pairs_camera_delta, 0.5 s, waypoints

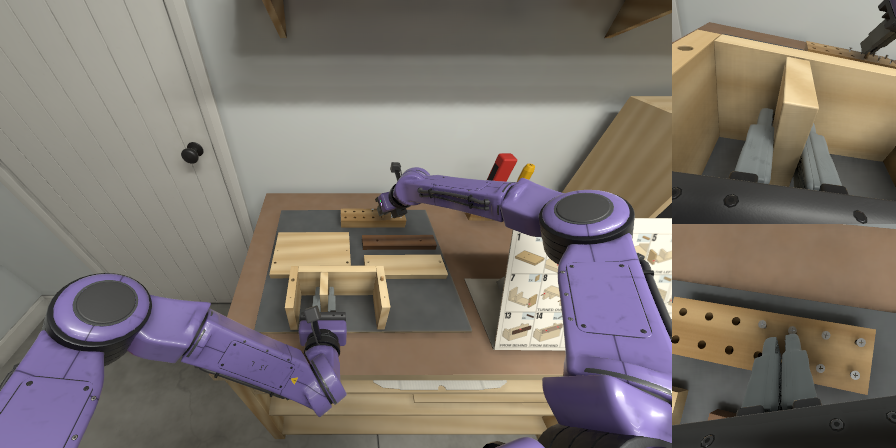R 149 -43 851, -20 23 95, 94 -23 25, 6. L -27 169 641, 0 -51 86, 100 0 0, 22. Base. Head -15 43. Camera 616, 0 -73 -68

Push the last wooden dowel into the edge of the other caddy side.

R: position x=-79 y=+0 z=-125 rotation rx=+0.3 ry=-11.7 rz=-10.8 grip=-6 | L: position x=+0 y=+0 z=+0 rotation rx=-0.1 ry=+0.1 rz=-0.1 grip=-22 | base forward=+0 left=+0 turn_left=+0.0
